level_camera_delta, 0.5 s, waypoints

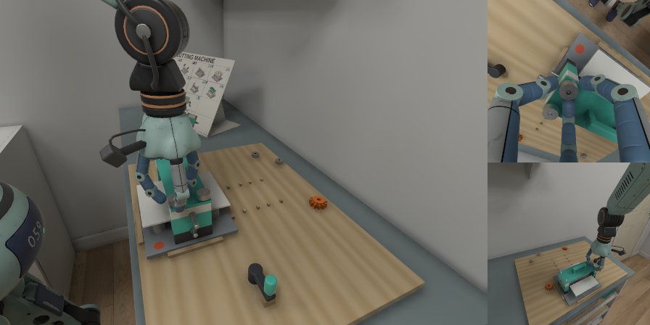R -109 266 351, -1 100 -1, -47 0 88, 30, tips 0 -24 146, 20 12 147, -20 11 147. Base. Camera 1237, 1 49 87, 100 -3 0

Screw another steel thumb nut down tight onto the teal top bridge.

R500500500500396501501t500500499i500500500m500500500 B500500500
